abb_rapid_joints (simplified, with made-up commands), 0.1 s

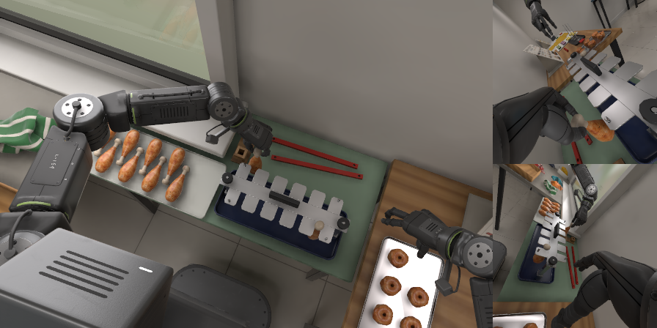R joints 105 93 -114 108 116 -57 -55, 410 -378 1032, 0 0 -100, 50 86 0, 81, tips 13 -11 103, 20 88 105, 5 90 105, -9 34 55, -18 33 50. L joints 72 26 -90 81 101 -51 -45, 514 0 934, -1 0 -100, 0 100 0, 9, tips 13 -24 104, 13 -55 105, 6 -37 55, -8 -35 49, -19 -34 44. Torso joints 801. Base. Camera 159 -131 1839, 32 15 -93, 38 -92 -2
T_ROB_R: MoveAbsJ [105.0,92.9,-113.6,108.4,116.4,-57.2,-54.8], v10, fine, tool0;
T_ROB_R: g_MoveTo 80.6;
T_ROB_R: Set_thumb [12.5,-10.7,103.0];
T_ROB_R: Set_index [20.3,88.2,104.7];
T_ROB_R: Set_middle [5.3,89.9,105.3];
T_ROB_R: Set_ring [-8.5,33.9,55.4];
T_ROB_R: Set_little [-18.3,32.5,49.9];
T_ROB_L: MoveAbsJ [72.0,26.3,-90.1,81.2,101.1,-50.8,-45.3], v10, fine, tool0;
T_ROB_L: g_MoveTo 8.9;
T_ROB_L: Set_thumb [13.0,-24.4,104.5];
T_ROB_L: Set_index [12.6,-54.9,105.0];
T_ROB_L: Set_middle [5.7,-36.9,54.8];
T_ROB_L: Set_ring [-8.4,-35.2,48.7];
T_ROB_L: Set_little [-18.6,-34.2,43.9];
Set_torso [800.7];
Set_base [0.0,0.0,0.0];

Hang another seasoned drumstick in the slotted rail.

T_ROB_R: MoveAbsJ [104.9,92.9,-113.6,108.3,116.5,-57.1,-54.8], v10, fine, tool0;
T_ROB_R: Set_thumb [12.5,-10.8,103.0];
T_ROB_R: Set_index [21.1,89.6,104.1];
T_ROB_R: Set_middle [5.2,90.1,105.8];
T_ROB_R: Set_ring [-8.6,33.7,54.9];
T_ROB_R: Set_little [-17.7,32.7,49.2];
T_ROB_L: MoveAbsJ [72.5,15.9,-91.8,75.5,98.1,-48.2,-39.6], v500, fine, tool0;
T_ROB_L: g_MoveTo 0.0;
T_ROB_L: Set_thumb [13.5,-31.9,102.6];
T_ROB_L: Set_index [13.7,-47.2,103.1];
T_ROB_L: Set_middle [5.6,-36.9,54.7];
T_ROB_L: Set_ring [-8.4,-35.3,48.6];
T_ROB_L: Set_little [-18.2,-34.9,44.6];
